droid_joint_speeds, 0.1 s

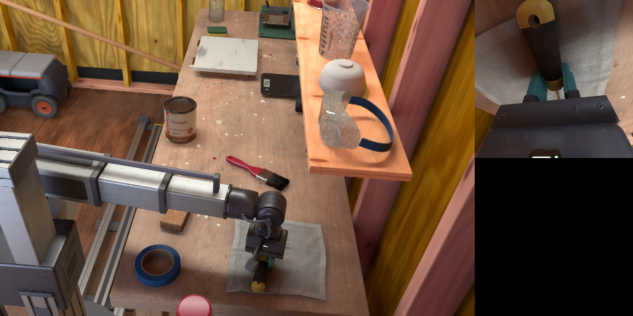R joints 97 138 120 -2 -90 -88, -41 -652 18, -3 0 -100, 17 99 0, 27. Torso joints 611. Camera -777 -575 957, 77 1 -64, 6 -100 6

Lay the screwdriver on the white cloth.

[0.00, 0.000, 0.000, 0.00, 0.00, 0.00, 0.44, 0.000]
